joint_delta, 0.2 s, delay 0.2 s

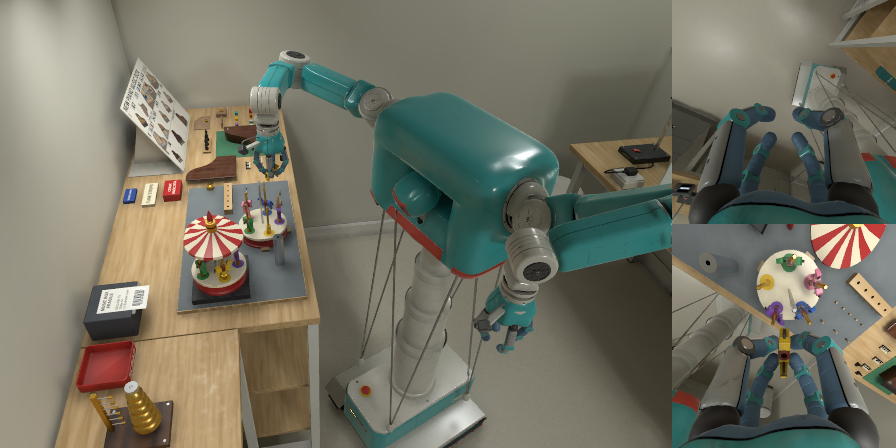R joints 52 87 -37 127 -79 97 -4, 340 -359 230, 0 0 -100, -53 -85 0, 16, tips 0 -14 123, 15 0 123, 0 15 123, -15 0 123. L joints 30 133 -25 143 -56 66 -1, 232 387 255, 0 -1 -100, 82 -58 0, 30, tips 0 22 123, 22 0 123, 0 -21 123, -22 0 123. Torso joints 511. Base. Camera 803 692 1010, -41 -64 -65, -85 53 2

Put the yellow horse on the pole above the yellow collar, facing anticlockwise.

R551358429441412526697485t500506497i491500496m500491496r507500497 L501501499501501500500500i499500500m500500500r501500500 B500500500
